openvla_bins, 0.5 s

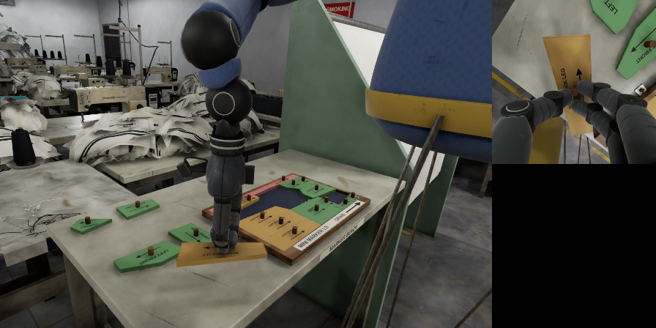R -43 145 585, -6 94 33, 6 -33 94, 1, tips 0 -13 177, 15 13 178, -15 8 177. Base. Camera 427, 5 -94 -33

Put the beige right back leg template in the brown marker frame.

134 118 158 123 197 152 0 128 128 128 128 128 128 128 128 128 128 128 128
